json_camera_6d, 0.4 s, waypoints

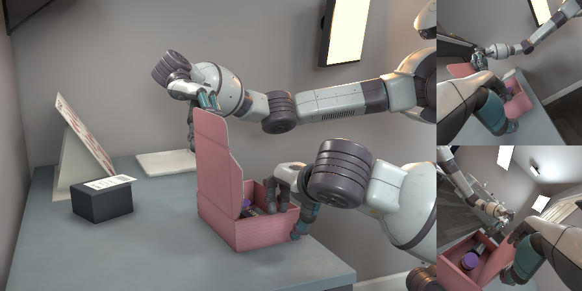R -34 -17 1104, 9 96 -27, 43 -28 -86, 67, tips 18 13 153, 30 101 155, 6 100 155. L 135 141 934, -12 78 61, 34 61 -71, 49, tips 22 -23 153, 30 -93 155, 5 -93 154. Base. Camera 1283, -5 -97 -22
{"right": {"position": [-0.034, -0.017, 1.104], "rotation": [0.899, 0.042, 0.435, 0.428, -0.285, -0.858], "gripper": 0.067, "thumb": [0.018, 0.013, 0.153], "index": [0.030, 0.101, 0.155], "middle": [0.006, 0.100, 0.155]}, "left": {"position": [0.135, 0.141, 0.934], "rotation": [0.935, -0.124, 0.333, 0.336, 0.613, -0.715], "gripper": 0.049, "thumb": [0.022, -0.023, 0.153], "index": [0.030, -0.093, 0.155], "middle": [0.005, -0.093, 0.154]}, "base": [0.000, 0.000, 0.000]}

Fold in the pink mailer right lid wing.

{"right": {"position": [-0.014, -0.011, 1.074], "rotation": [0.936, 0.015, 0.351, 0.340, -0.296, -0.893], "gripper": 0.054, "thumb": [0.024, 0.017, 0.154], "index": [0.030, 0.101, 0.155], "middle": [0.006, 0.100, 0.154]}, "left": {"position": [0.135, 0.152, 0.936], "rotation": [0.936, -0.126, 0.327, 0.337, 0.580, -0.741], "gripper": 0.034, "thumb": [0.021, -0.023, 0.153], "index": [0.030, -0.082, 0.153], "middle": [0.006, -0.094, 0.155]}, "base": [-0.001, 0.000, 0.000]}
